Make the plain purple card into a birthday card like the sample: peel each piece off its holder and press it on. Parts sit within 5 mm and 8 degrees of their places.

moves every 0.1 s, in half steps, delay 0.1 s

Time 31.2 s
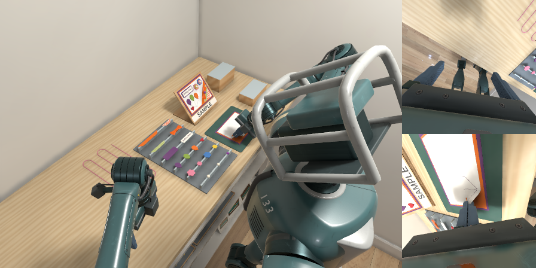C546 R544727471457586526572550452000e620625455 L471676337501600500529500596110e472635264

R503496505486502476511
R502498503482500471500
R498502501482500471513
R498504501482500471500
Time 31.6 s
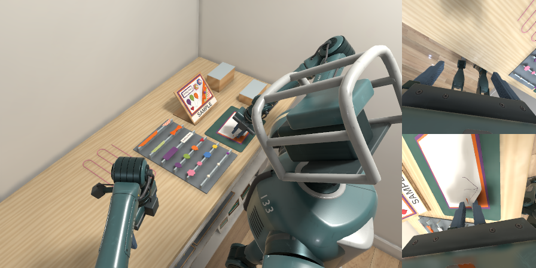C546 R545726471470593519578536448017e612619458 L470676337501600500529500596110e472635264

R498504501482500471509e465510519
R497504499482500471500
R497506499482500471508
R498508501482500471500
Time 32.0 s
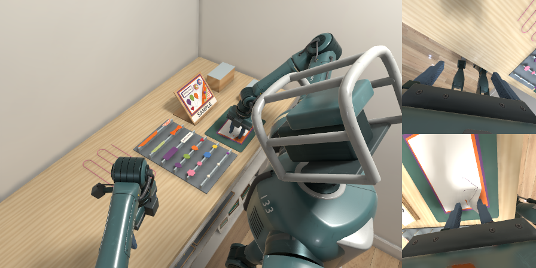C546 R544727471490599506582512444035e604621462 L470676337501600500529500596110e472635264

R498508501483498473500
R498508501489498483500
R500508500496500493509
R503506498
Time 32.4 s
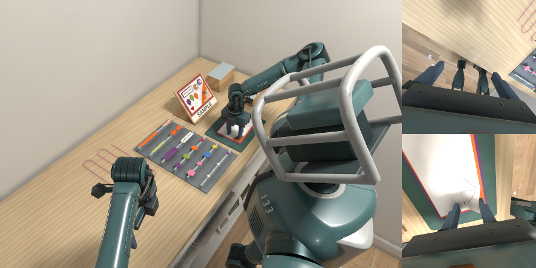C546 R544729471508600494583490445043e600631466 L470676337501600500529500596110e472635264

R507502496500500500510
R510502494
R509500495
R508492493
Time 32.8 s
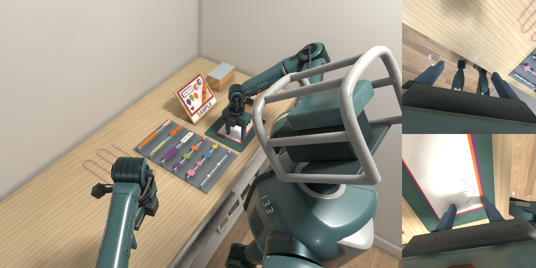C546 R545729471508599494583490445061e601630466 L471676337501600500529500596110e472635264

R507482501500500500465
R514486533502502503500
R525496562505502509500
R529504573508500510500
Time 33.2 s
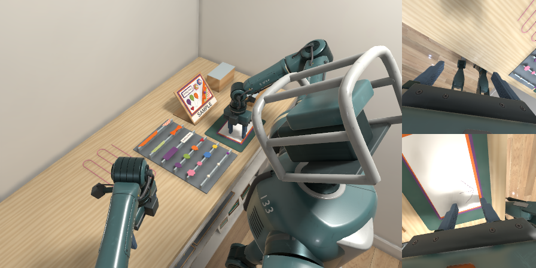C546 R547727473508600495583491444048e602626465 L470676337501600500529500596110e472635264

R524506564507500508500
R515514540
R506522515501500502500
R501518502
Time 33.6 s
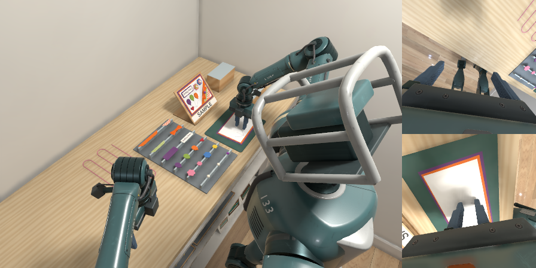C546 R552728485502600498583497444026e603624464 L471676337501600500529500596110e472635264

hold
R500504500505500504500
R500504500507500508500
R500504500504500507500
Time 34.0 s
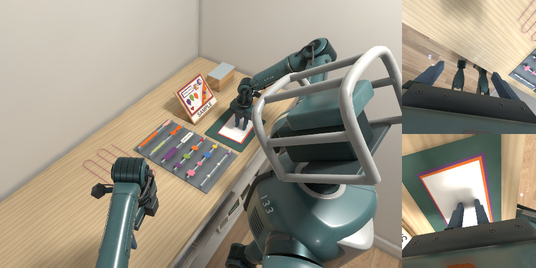C546 R552730486501600500583499444026e603625464 L471676337501600500529500596110e472635264

hold
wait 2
R499508498
hold
hold
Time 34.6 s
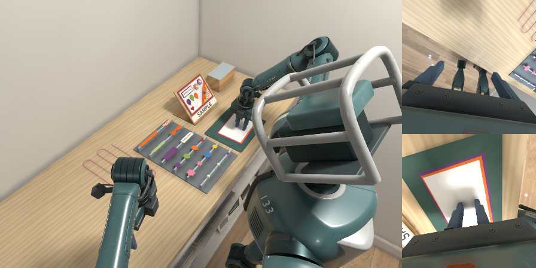C546 R552730486498600502583503444026e604624463 L471676337501600500529500596110e472635264

R500508500495500496500
R500508500493500492500
hold
R499506498498500497500
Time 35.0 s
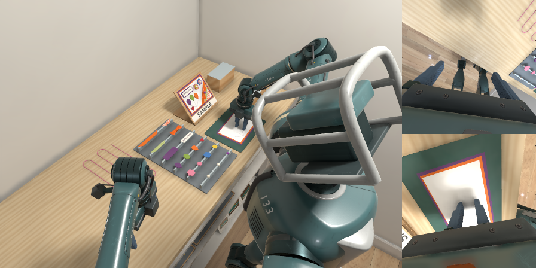C546 R552730486501600499583499444026e603625464 L471676337501600500529500596110e472635264

R499498498
R505492504
R528490535503496498500
R548496562507492496500
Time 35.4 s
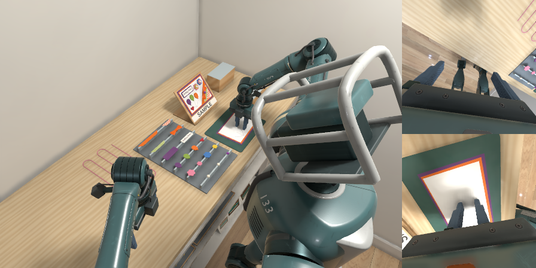C546 R553729487502600499583497444026e603625464 L470676337501600500529500596110e472635264

R539508549505494497500
R515516519
R501512502505500504500
R499508498505500509500
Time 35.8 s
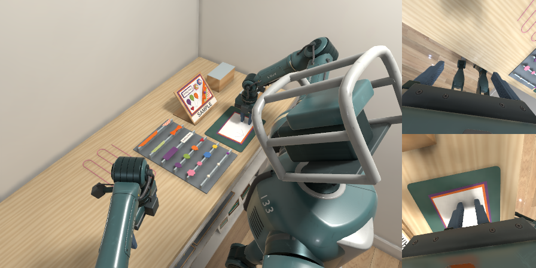C546 R559730495504600502585498447026e604624464 L471676337501600500529500596110e472635264

R500508500495500512500
R500508500486500512500
R500508500486500503500
R499506498490500494500
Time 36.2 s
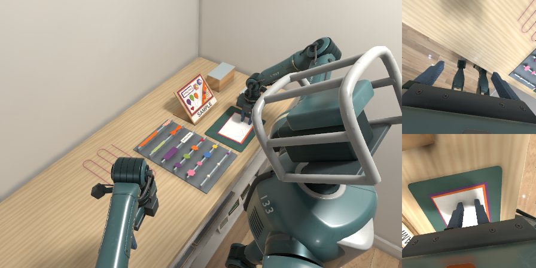C546 R559730495496600498585502447026e605624463 L471676337501600500529500596110e472635264

R499500498
R495492503
R470490519
R445496533
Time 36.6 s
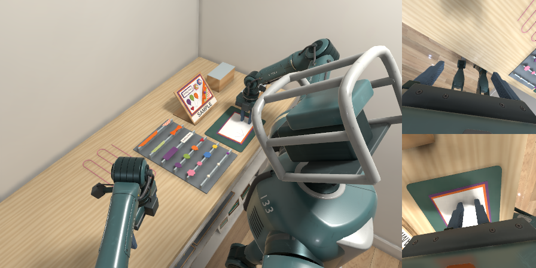C546 R558729495499600495585498447026e605625463 L471676337501600500529500596110e472635264

R457510526499500498500
R483518511501498497500
R498512501510498494500
R500508500516500491500
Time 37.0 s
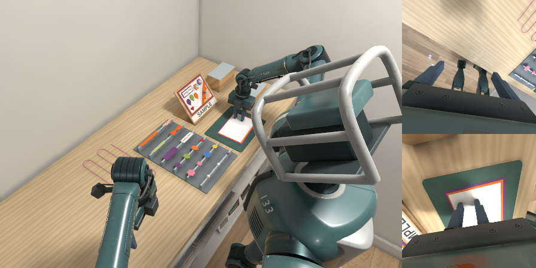C546 R551730500500600496585497448026e602633466 L471676337501600500529500596110e472635264

R500500500510500494500
R496492493
R476490461497500502500
R458494432493500504500
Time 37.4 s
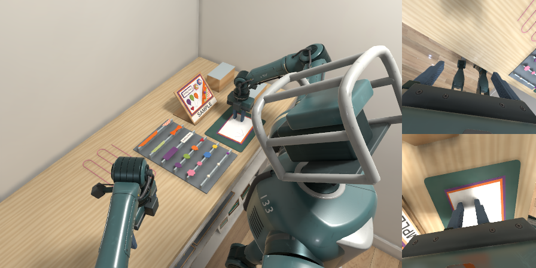C546 R550729498504600502585498447026e602631466 L471676337501600500529500596110e472635264

R467508445
R488516479497500502500
R499514498
R502506499
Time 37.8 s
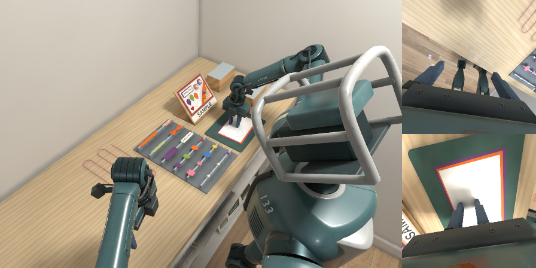C546 R545730490502600499585498447026e601632467 L471676337501600500529500596110e472635264

R502498499499500498500
R497490495
R477490463499500507500
R459494434499500514500
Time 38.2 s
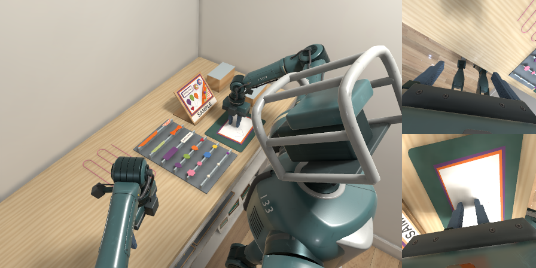C546 R544729488502600499585498447026e601632466 L470676337501600500529500596110e472635264

R468506447
R487516480497500504500
R498516497495500496500
R500508500495500491500
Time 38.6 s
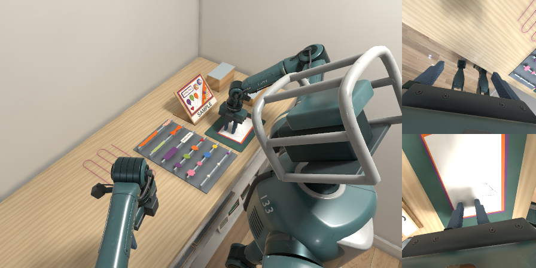C546 R539730480496600498585502447026e601632466 L471676337501600500529500596110e472635264

R500508500502500487500
R500508500512500489500
R503508501514500497500
R502506499508500507500
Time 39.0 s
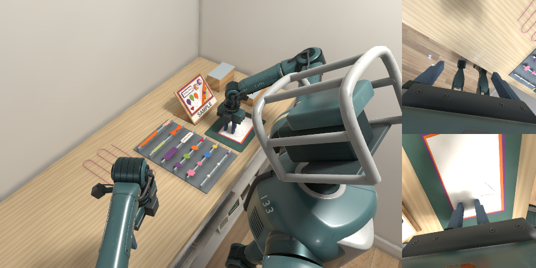C546 R539730480503600503585499447026e600635468 L471676337501600500529500596110e472635264

R502498499
R507490496
R531490483
R553496468
